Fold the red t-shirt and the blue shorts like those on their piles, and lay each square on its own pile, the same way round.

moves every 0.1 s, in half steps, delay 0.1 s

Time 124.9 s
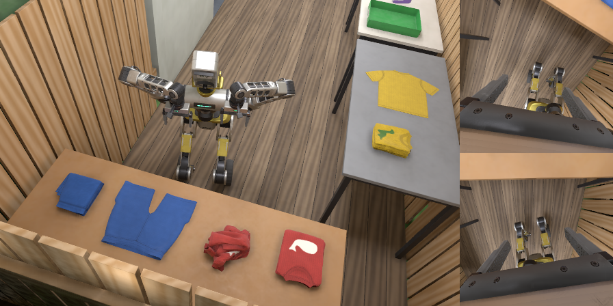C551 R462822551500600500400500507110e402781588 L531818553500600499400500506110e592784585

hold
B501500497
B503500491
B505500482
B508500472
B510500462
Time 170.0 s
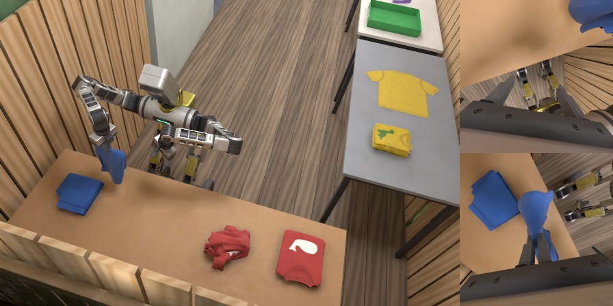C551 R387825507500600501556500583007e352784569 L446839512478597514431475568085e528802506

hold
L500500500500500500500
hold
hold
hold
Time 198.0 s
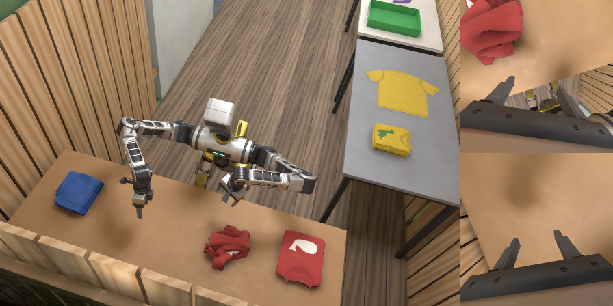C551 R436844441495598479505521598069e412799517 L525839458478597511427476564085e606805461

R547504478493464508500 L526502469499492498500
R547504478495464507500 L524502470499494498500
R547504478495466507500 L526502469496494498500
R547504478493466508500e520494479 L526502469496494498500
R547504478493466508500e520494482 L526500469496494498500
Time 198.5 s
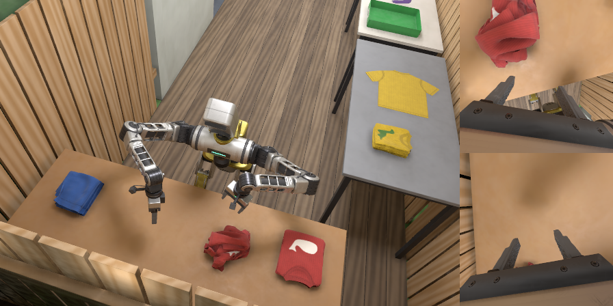C551 R448845435495596473474524594069e415799513 L531840451479597508423478560085e609807462

R547502478495466507500 L524500470497494499500
R547504478495466507500 L523502468497492499500e512502509
R547504478495466507500 L526504469497494499500
R545504479493464508500 L526500469496494498500
R545502479492464507500 L526502469498494497500
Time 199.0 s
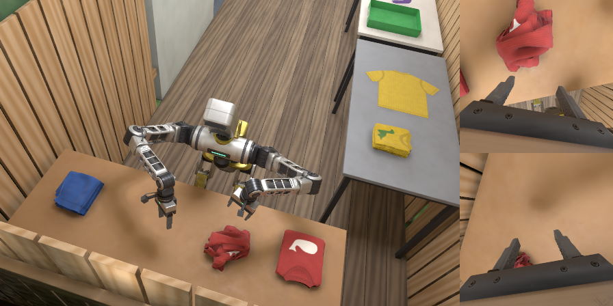C551 R462846429497594466442526577069e422799505 L538840441480598504419481555085e613809464

R548504479494466506500 L524502470496494498500
R548504479495466507500 L526502469497494499500
R547502478493466508500 L526502469497492499500
R544504477493466508500 L524502470497492499500
R547504478495466507500e526502478 L524502470496494498500
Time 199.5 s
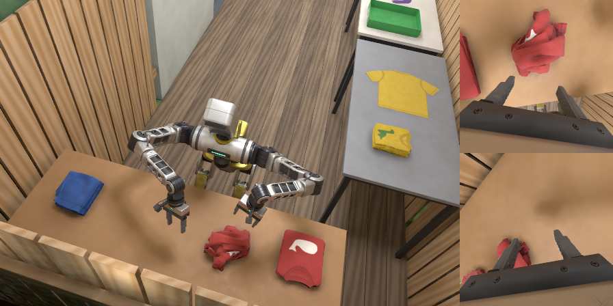C551 R475847423503592461418524552069e428801499 L545841433481598501415484550085e616811465

R547502478495466507500 L526502469498494497500
R547504478493464508500 L526502469498494497500
R545506479493464508500 L525502467497494499500
R547504478495466507500 L523502468497494499500
R548502479495466507500 L524502470497494499500
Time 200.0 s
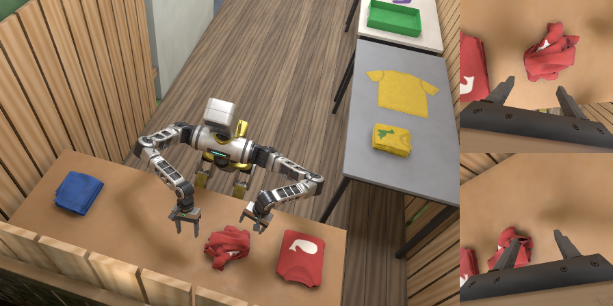C551 R487848417509590458404519521069e435803493 L552841424483599498412486546085e617812465

R544502480495468507500 L522502471496494498500
R525502488496480505500 L515500482
R509502495 L506500494
hold
hold
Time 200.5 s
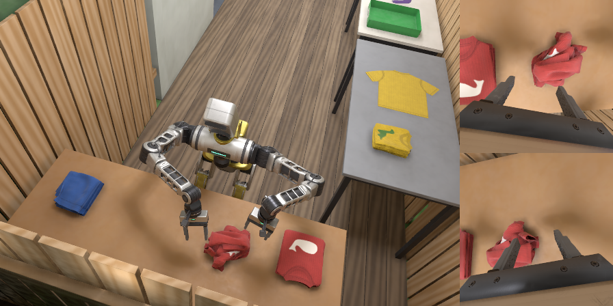C551 R495849414513590458401515503069e439805490 L556841420484599495411488543085e617813465

R485488522491492501500 L482500489499502498500
R469476546482484501500 L465502479498504497497e467482482
R460470555479482500500 L456502475498506497500
R462474554479482500500 L459504473498506497500
R464472553479482500500e428494564 L462508474498506497500
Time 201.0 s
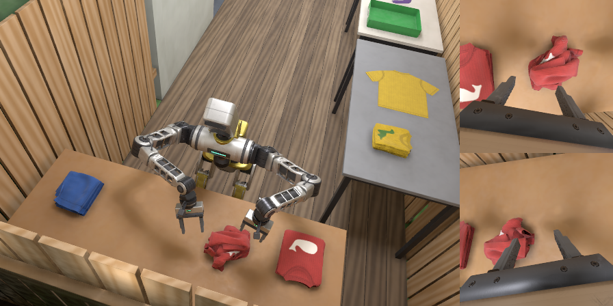C551 R489845421517585450401515492069e428802498 L550842416486599495412490546082e611810462

R460470555479482500500e433498568 L459510477495506496500
R460470555479482500500 L459512477495506496500
R460472555479482500500 L461514476498508497496
R460472555480482502500 L461514476498508497500
R460470555480480502500 L462516478498506497495
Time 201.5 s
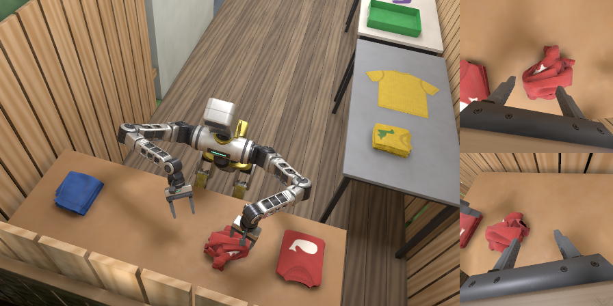C551 R478837438527572436405510471069e406805520 L539845409490599494415495552078e598809455

R461468557480480502500 L462518478498506497500
R464472553482484501500 L465518479496506498500
R477482532488490500500e474536538 L479512487
R492494509e486540499 L494504497499500498500
Re493540479
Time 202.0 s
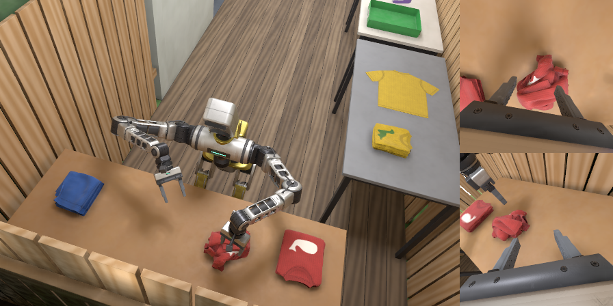C551 R469830450535562430410504458069e397813534 L531849404492599492417498556077e590809452

Re497542471 L500500500
Re499542470
Re500542472
Re504542470
Re505546469
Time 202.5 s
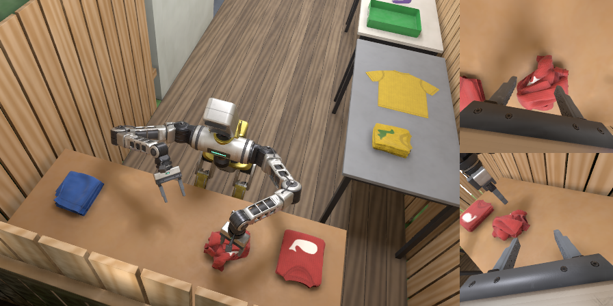C551 R469830449536563431410504457069e397824527 L530849404493599492417498556077e590809452

Re507550468
Re511550466
Re514548464
Re520550463 Le501496502
Re524552461
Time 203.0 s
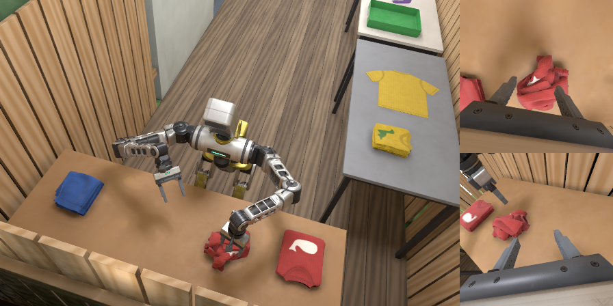C551 R469830449536563431410504457069e400839516 L531849404493599492417498556077e590809452

Re528550461
Re537554456
R500500500e541552455
R487490517494494501500e508528498 L489506493499502498500
R470478540485488502500e468506548 L473516485499506498500
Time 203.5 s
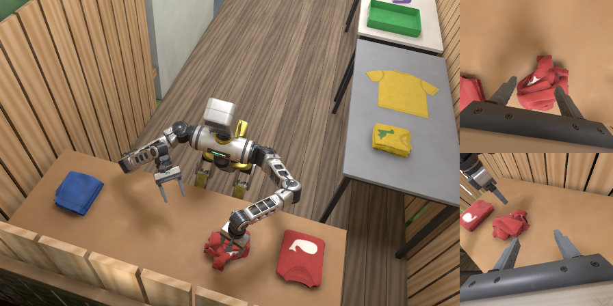C551 R469830449536563431410504457069e408851507 L531849404493599492417498556077e590809452

R458470556480482498500 L462532482499506498500
R459466561481478490500 L463548480499506498500
R459464561481476488500e479542563 L463562480
R458466559481476488500e490546552 L464574481498504501500
R471476542486484492500 L474558487
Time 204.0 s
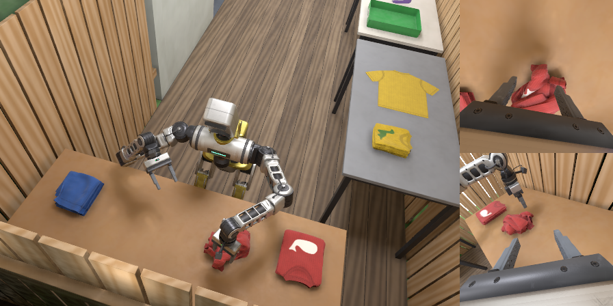C551 R459822463550549429418500443069e400856523 L522859399494599492420500559077e581813449

R488490519 L490526494500502500500
R499498503499498498500
hold
L500500500500500500497
L500516500500496500500
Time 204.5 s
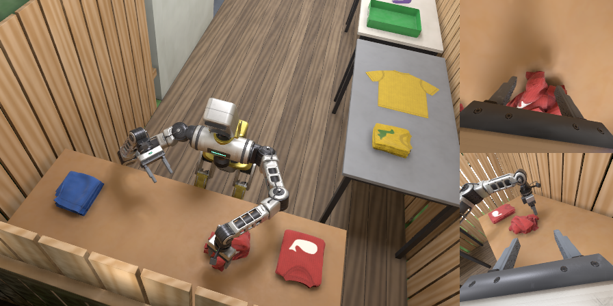C551 R455819469557542430423500437069e399861528 L518866398494599492421500561077e578816447

L501540502500488500500
L501554502500484500500
L500552500500484500500
L500542500500486500500
L501536502500486500500
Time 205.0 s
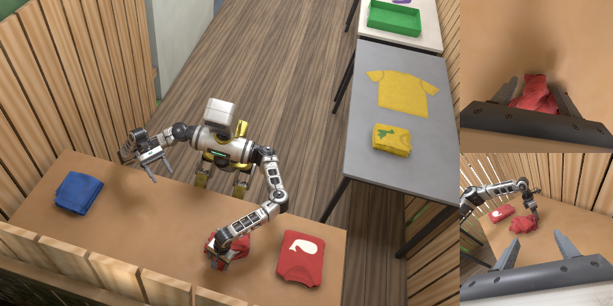C551 R455819469557542430423500437069e399861528 L518877398495599491414500551074e579821446

L500530500500490500500
L500524500
L500518500
L500514500
L500508500
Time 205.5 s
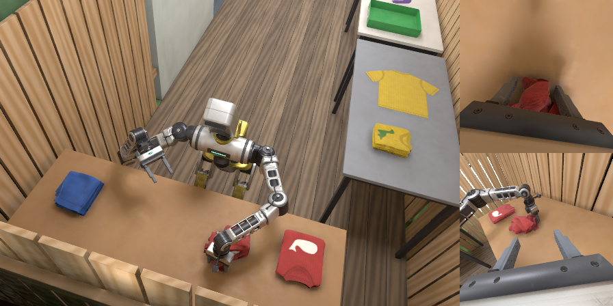C551 R455819469557542430423500437069e399861528 L519884398495599491412500547074e579824446

hold
L500500500500498500484
hold
hold
L500500500500502500490
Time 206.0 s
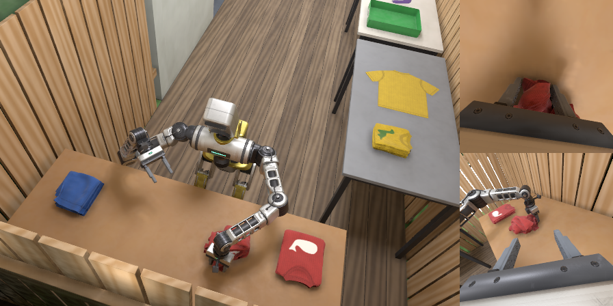C551 R455819469557542430423500437069e399861528 L519885398495599491411500546058e579824446

L500500500500502500490
L500500500500500500494
hold
hold
L500500500500500500490
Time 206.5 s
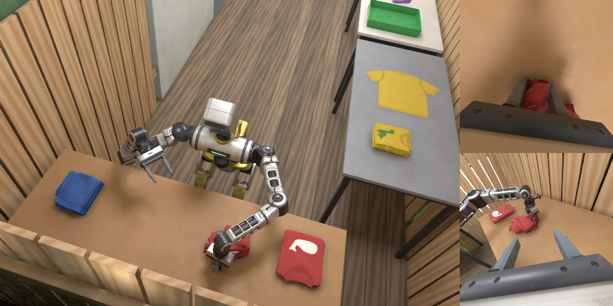C551 R455819469557542430423500437069e399861528 L519885398495599491411500546042e579824446

L500500500500500500490
L500500500500500500497
hold
hold
hold
L500500500500500500490
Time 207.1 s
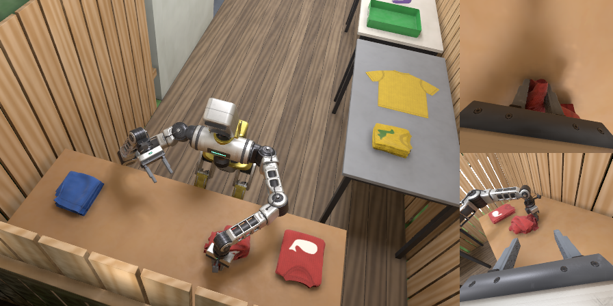C551 R455819469557542430423500437069e399861528 L519885398495599491411500546029e579824446

L500500500500500500490
L500500500500500500494
hold
L500500500500500500493
L500500500500500500493
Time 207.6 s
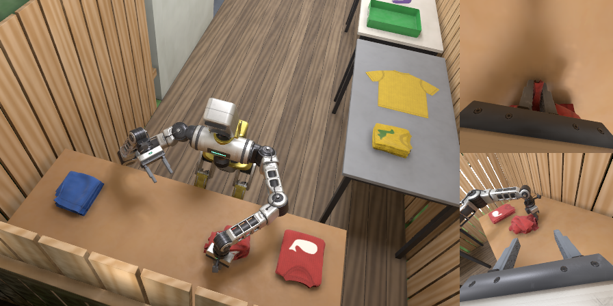C551 R455819469557542430423500437069e399861528 L519885398495599491411500546006e579824446

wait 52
R500498500 L500498500
R500492500e500492500 L500492500e501486502
R500482500e500482500 L500482500e501476502
R500472500e500472500 L500470500e500468500
R500462500e500464500 L500462500e500462500
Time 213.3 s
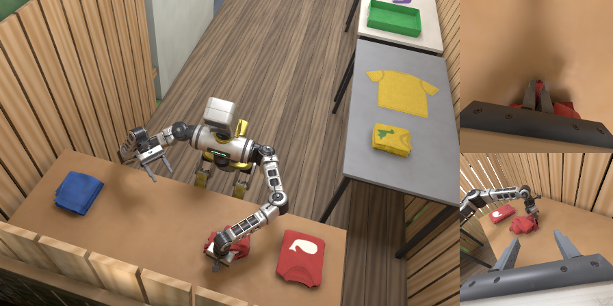C551 R455817469557542430423500437069e399859528 L519883398495599491411500546006e579822446

R500452500e499454498 L500452500e500454500
R501446502e499446494 L500444500e501450502
R500452500e500452496 L500450500e501454502
R500458500e500458500 L500458500e500458500
R500460500e501460502 L500460500e500460500
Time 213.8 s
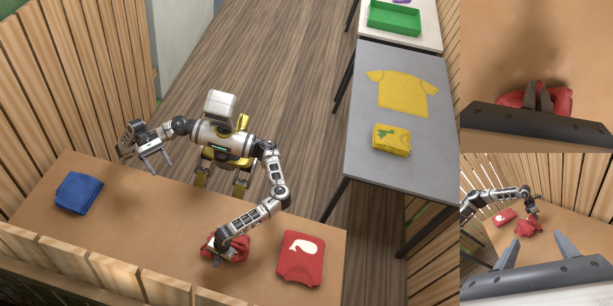C551 R455803469557542430423500437069e399844527 L519869398495599491411500546006e579807446

R500458500e500458500 L500458500e500458500
R500458500e500458500 L500458500e500458500
R500456500e500456500 L500458500e500458500
R500456500e500456500 L500456500e500456500
R500458500e500456500 L500456500e500456500
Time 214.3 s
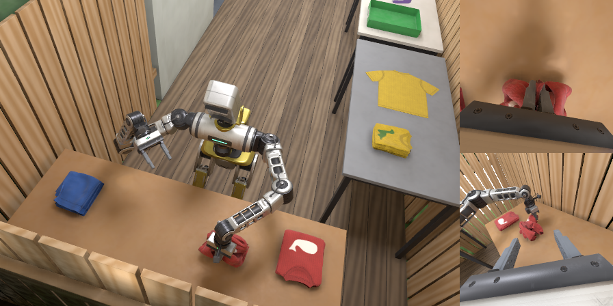C551 R455791469557542430423500437069e399832527 L519857398495599491411500546006e579796446

R500458500e500458500 L500458500e500458500
R500458500e500458500 L500460500e500458500
R500460500e501460502 L500460500e502460499
R500458500e501458502 L500456500e502456499
R500454500e500454500 L500454500e500454500
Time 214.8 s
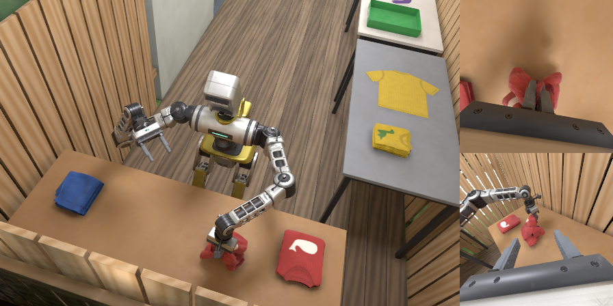C551 R455781469557542430423500437069e399823527 L519847398495599491411500546006e579787446

R500456500e500456500 L500456500e500454500
R500460500e501460502 L500460500e500458500
R500468500e501466506 L500466500e502460499
R500478500e501476506 L500476500e502472499
R500490500 Le500486500
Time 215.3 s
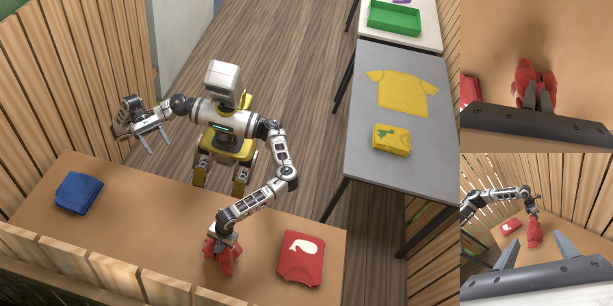C551 R455770469557542430423500437069e399811528 L519835398495599491411500546006e579774446

R500496500 L500498500
hold
hold
hold
hold
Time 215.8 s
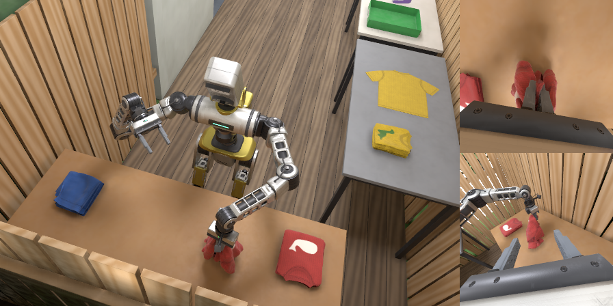C551 R455769469557542430423500437069e399811528 L519835398495599491411500546006e579773446

hold
L503468517495502503500
L504436535490504506500
L504422544488506507500
L504424544490506506500
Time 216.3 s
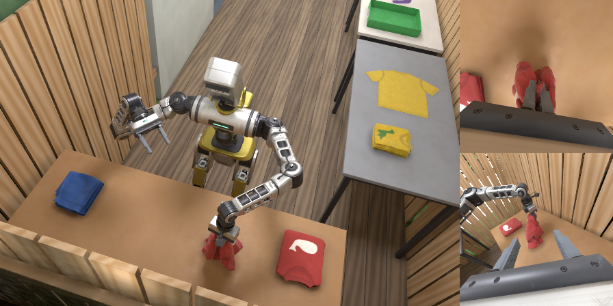C551 R455769469557542430423500437069e399811528 L519828401493599487412500548006e584770447

L502424540490506506500
L502424540490506506500
L502424540490506506500
L501424538490506506500
L499422538490506506500e520466523
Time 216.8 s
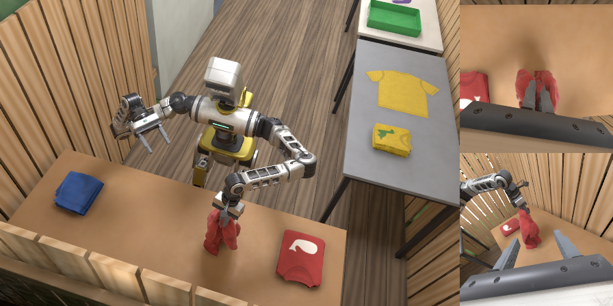C551 R455769469557542430423500437069e399811528 L520808413486596477415500552006e594761453

L499422538491506508490e518466524
L499422538489506509500e521470525
L498422536487506510500
L498420536485506511500
L497420534484506512500
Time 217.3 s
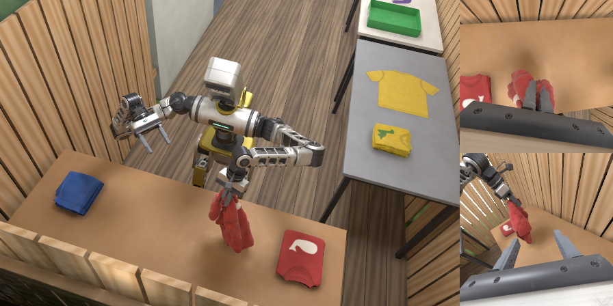C551 R455769469557542430423500437069e399811527 L519785424476591466418500557005e601751460

L495420535485506513500
L493420536486506512500
L492420535485506511500e507472524
L491420533485506511500e505470525
L491418533485506511500
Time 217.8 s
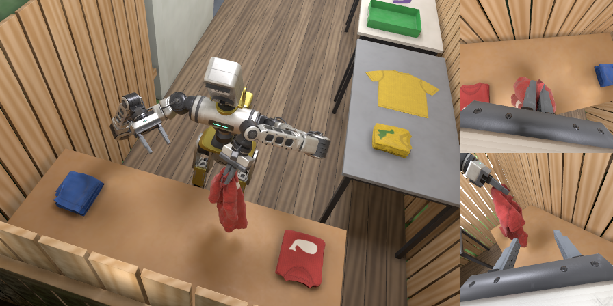C551 R455769469557542430423500437069e399811527 L518765432466583456421499561005e603746465

L491418533485506511500
L490418531484506512500
L491424528485504511500
L494452517491504508500
L497484506
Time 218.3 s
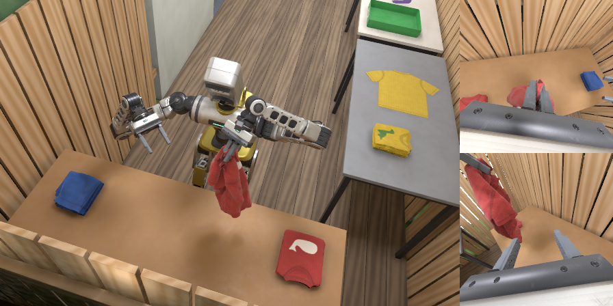C551 R455769469557542430423500437069e399811528 L516743441456572447423500564005e603740470

hold
hold
L500500500
hold
hold
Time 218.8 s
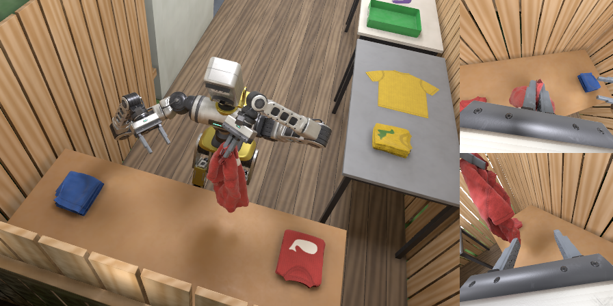C551 R455769469557542430423500437069e399811528 L515741442454570446424500565005e603739470

hold
hold
hold
hold
hold
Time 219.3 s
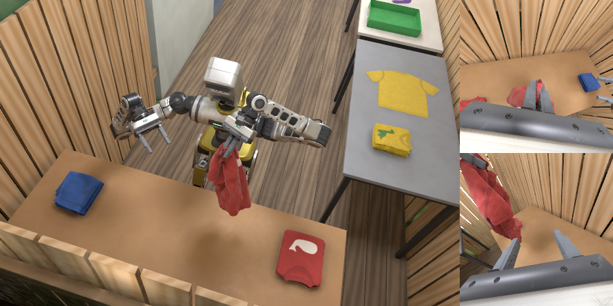C551 R455769469557542430423500437069e399811528 L515741442454570446424500565005e603739470

hold
hold
hold
hold
hold
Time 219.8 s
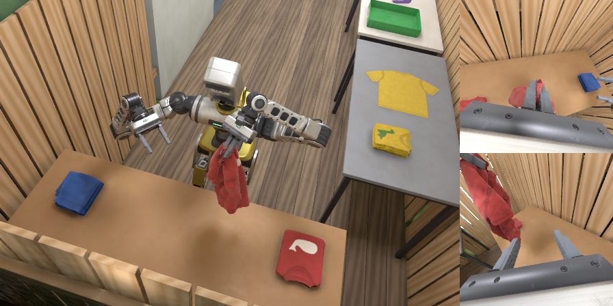C551 R455769469557542430423500437069e399811528 L515741442454570446424500565005e603739470

hold
hold
hold
hold
hold
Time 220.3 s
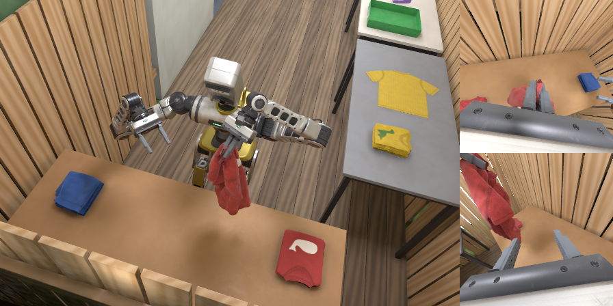C551 R455769469557542430423500437069e399811528 L515741442454570446424500565005e603739470

hold
hold
hold
hold
hold
